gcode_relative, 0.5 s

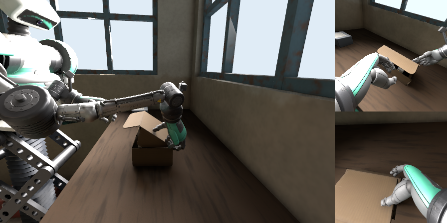R 584 -117 102, -48 60 -64, 76 -8 -65, 87, tips 15 -4 125, 23 98 125, 7 98 125, -10 41 66, -21 39 60. L 361 -64 163, 63 -44 -64, -60 -79 -5, 20, tips 15 -30 124, 24 -64 125, 6 -64 125, -10 -40 66, -21 -39 60. Base. Camera 554 -697 360, 6 97 -25, 100 -5 2

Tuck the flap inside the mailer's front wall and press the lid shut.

T1 G91 G1 X0.0 Y0.0 Z0.0 A0.0 B0.0 C0.0 S85.9
T1 M100 (thumb) 0.2 -1.0 0.4
T2 G91 G1 X48.7 Y-45.3 Z16.1 A0.3 B4.5 C-2.2 S19.6
